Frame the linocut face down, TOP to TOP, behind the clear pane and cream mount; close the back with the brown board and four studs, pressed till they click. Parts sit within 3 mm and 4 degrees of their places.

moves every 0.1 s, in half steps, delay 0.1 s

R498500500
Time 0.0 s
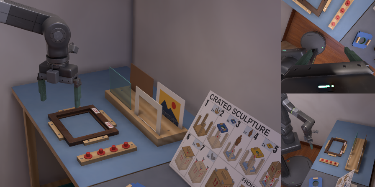C526 R439661563500600500593500464110e359557555

B505499500
B516497500
B531494500
B544491500
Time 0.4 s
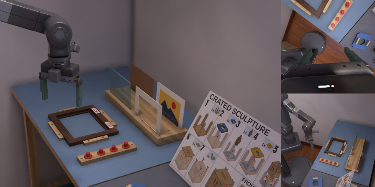C526 R441661566500600500593500464110e360557558

B552490501
B554490501
B550491500
B540492500
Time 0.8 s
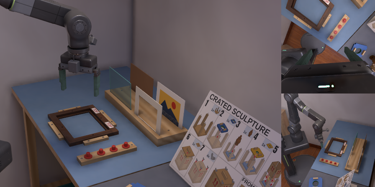C526 R454661587500600500593500464110e372557576

B527495500
B512498500
R495496497
hold
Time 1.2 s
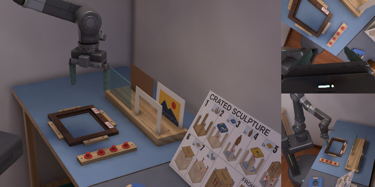C526 R459661596500600500593500464110e378557587

hold
hold
hold
hold
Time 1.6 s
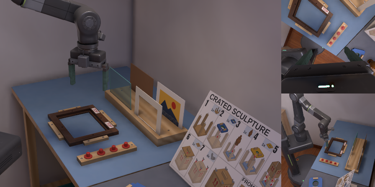C526 R459661595500600500593500464110e378557587

hold
R503502517500512500460
R508508539500528500460
R517514567500546500460
R522518588500562500500
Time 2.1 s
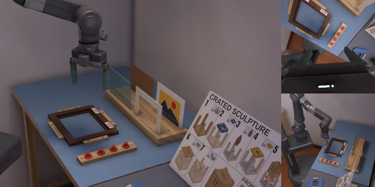C526 R460662599500600500589500455110e380557588

R525520605500572500460
R527522612500580500460
R529524614500582498460
R529524614502582498500
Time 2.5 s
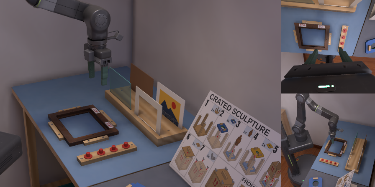C526 R465665618499600499561500420070e389561598

R529522614502582498500
R529522614502582500500
R529522614502582500500
R529522614500582498500
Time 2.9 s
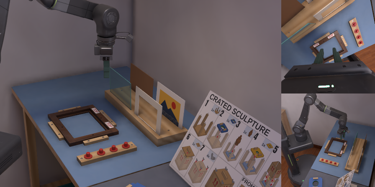C526 R472671646499600500495499400030e399568612

R527522614500582498500
R527522612502582498500
R525520603502576498500
R522518590502566500500
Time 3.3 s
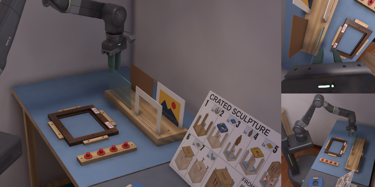C526 R479677672500600499437499422030e408579627

R517512565500548500500
R510508541500532498500
R502502519502516498500
R499498504
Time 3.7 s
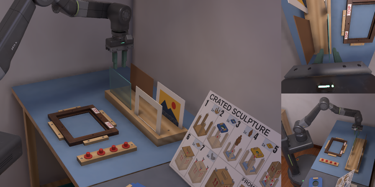C526 R483680687500600499413499451030e412588637

hold
hold
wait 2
R496496497
R495496497
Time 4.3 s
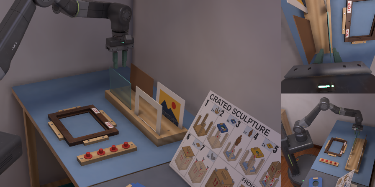C526 R483680688500600500412500453030e413589637

hold
hold
hold
R496510497
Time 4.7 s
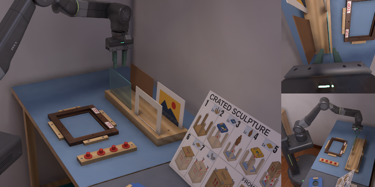C526 R483680688500600500412500453030e412588637

R495522495
R495534495
R495538495500502500500
R495534495
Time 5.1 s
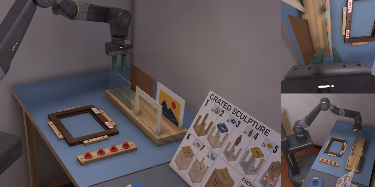C526 R483685687500600500412500453030e413589638

R495524495500500500470
R496512497
R496504497
hold
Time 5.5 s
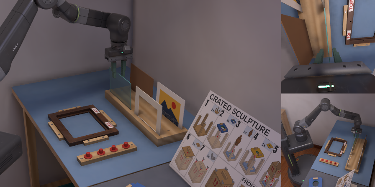C526 R482691686500600500412500453028e414591639

R498500500
hold
hold
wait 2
R496486499
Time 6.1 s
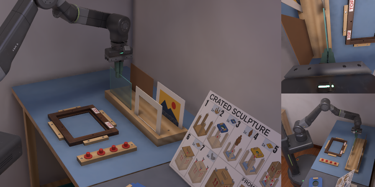C526 R482691686500600500412500453002e414591639

R496470499
R496454497
R495446493
R480452477500498500500
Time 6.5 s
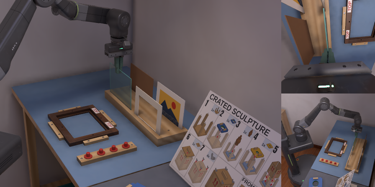C526 R482684686500600500412500453002e413589637

R466466458500488500500
R454478439500454500500
R449486432498420500500
R450492438500402498500
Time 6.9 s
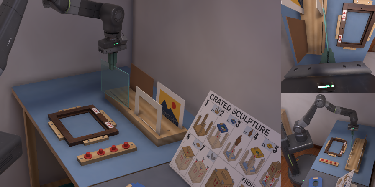C526 R475678676500600500426500433002e407580630

R456496446502396498500
R459498451504396499500
R462500455506396499500
R462500455508396500500
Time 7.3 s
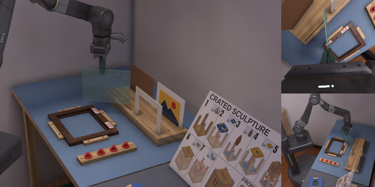C526 R465678665500600503494503400002e399571621

R462502457508396502500
R462502457509396504500
R462504457511396506500
R462504455510396510500
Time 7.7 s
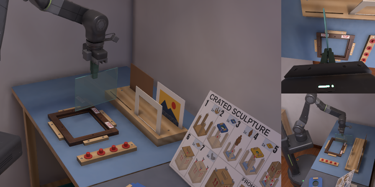C526 R458679655493599509567511426002e395567614

R460506455508394512500
R459508452505396513500
R459512451503398515500
R460516449501404515500
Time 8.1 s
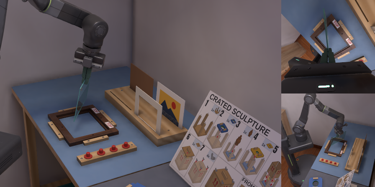C526 R449681645478598503597522496002e396566611

R462522449499416514500
R469528461498446510500
R481530475499478506500
R490518488
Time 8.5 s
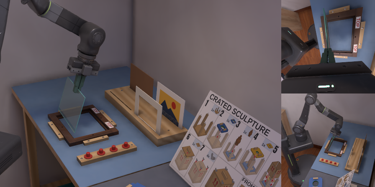C526 R442687636471595489585530544002e397567613

hold
hold
hold
hold
R498508500
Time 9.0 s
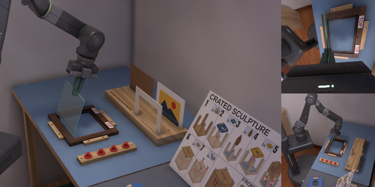C526 R442688635471595489584531544002e398568613

R500518500
R500514498
R501504496
R496506497496498497500
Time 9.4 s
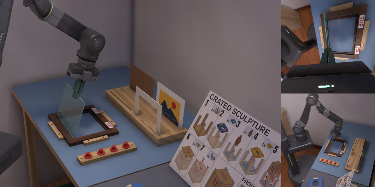C526 R442691635471595489584531544002e400569614

R493512503495498497540
R495510505496498497540
R498502502498498500540
R496498497500500500540
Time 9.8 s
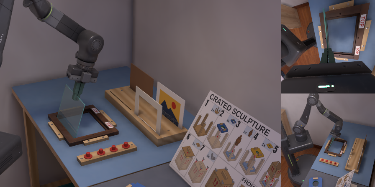C526 R442693635473595486584531544002e400570616

R498498498500500500540
R498498500500500500540
R498498500500500500540
R496498499500500500523
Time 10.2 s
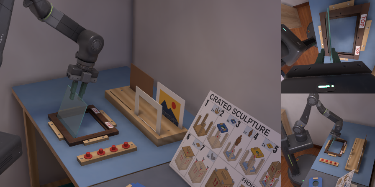C526 R442693635473595485584531544034e400570616

hold
R498500500
R500500500
R509506504
R518512510
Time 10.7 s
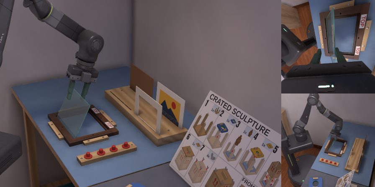C526 R442693635473595485584531544046e400570616

R529522516
R537532520
R541540521
R537544520
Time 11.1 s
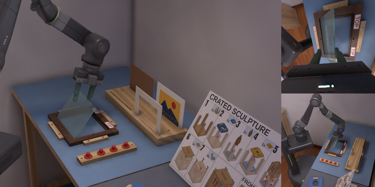C526 R448698639472595485584531544046e406575621

R531548517
R526552514
R518554510
R511552506
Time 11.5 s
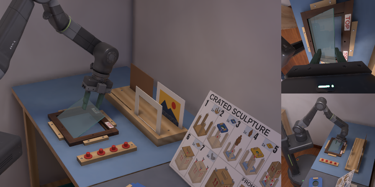C526 R456709643472595485584531544046e416584627

R504540503
R502526502
R502512502
R504502503
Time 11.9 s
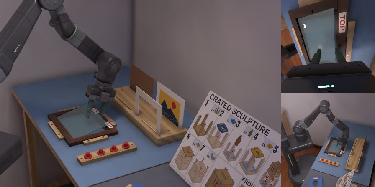C526 R458719644473595485584531544047e421590631

R507498504
R507498504
R507498504
R507498504
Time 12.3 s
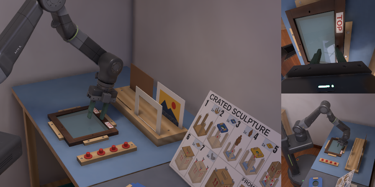C526 R460719645473595485584531544046e422591631

hold
hold
hold
R500478498500500498484
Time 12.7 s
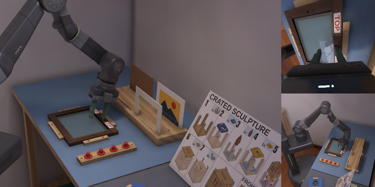C526 R461719646472595485584531544046e422592631

R505454497503500496500
R518426494506500491500
R535404491508500483500
R546392487510500480500
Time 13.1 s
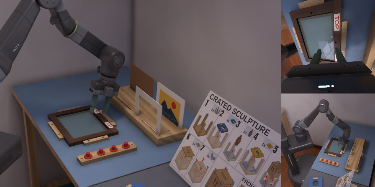C526 R463710645476596488585527545046e418586627

R555390483510500480500
R573402475510500482500
R592422470508500483500
R606450463505500487500
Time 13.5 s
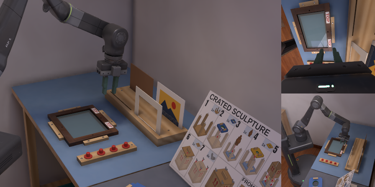C526 R476687642490599495588511546030e411576616

R613476460504500491500
R611492460504500493500
R600498464503500495500
R571498474
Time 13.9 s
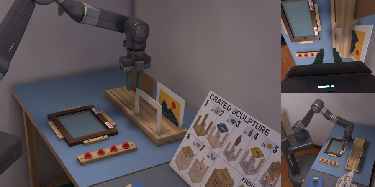C526 R501680633498600499588503547030e421581612

R543498482501500496500
R518496492
R505498497
hold
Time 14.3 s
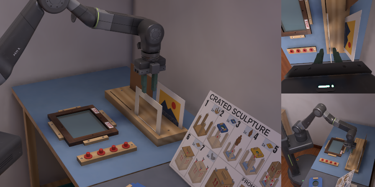C526 R512680629500600500588500547030e428586611

hold
R496510499
R498522500
R500534500
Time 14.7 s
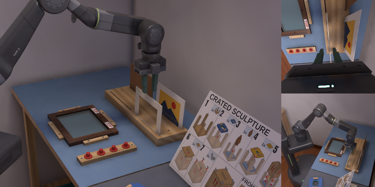C526 R512681629500600500588500547030e429587611

R500538500
R498532498
R498524498500500500470
R496512499
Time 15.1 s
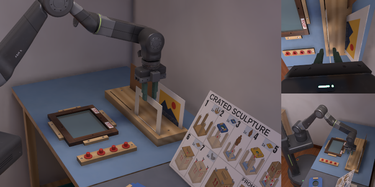C526 R513689629500600500588500547030e431590612

R498504500
R498500500
hold
hold
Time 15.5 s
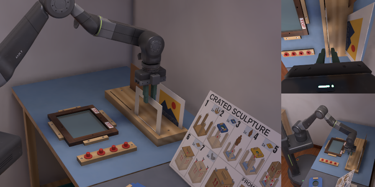C526 R513691629500600500588500547009e432590612

hold
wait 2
R498484500
R498468500
R496454497
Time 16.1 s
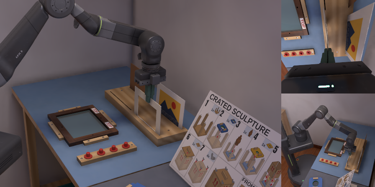C526 R513690629500600500588501547001e432590612

R492450498
R473458502
R449470510500506500500
R423480514500534500500
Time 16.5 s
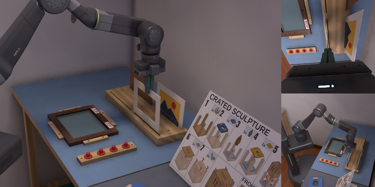C526 R511681630500600500588500547001e427586611

R408486517500564500500
R411492516500582498500
R421496514500592498500
R430498512500596498500
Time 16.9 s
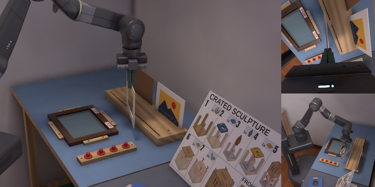C526 R493678633501600500600499507001e414575610

R434498511499596496500
R437500509497596493500
R439502510495598493500
R441502508495598495500
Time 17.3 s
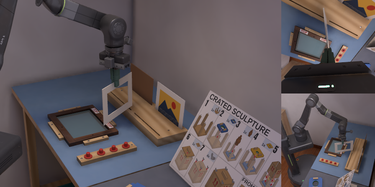C526 R479678636504600497579496439001e404569610

R441502508493596494500
R439504508491596496500
R437504507488596498500
R437506507488596499500
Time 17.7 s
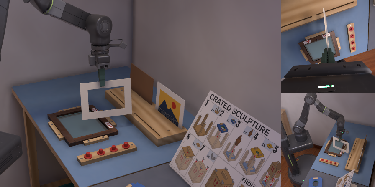C526 R466679638503599489517489402001e397567611

R437508507487596501500
R435510509487596505500
R430512510486594507500
R430518512488586510500
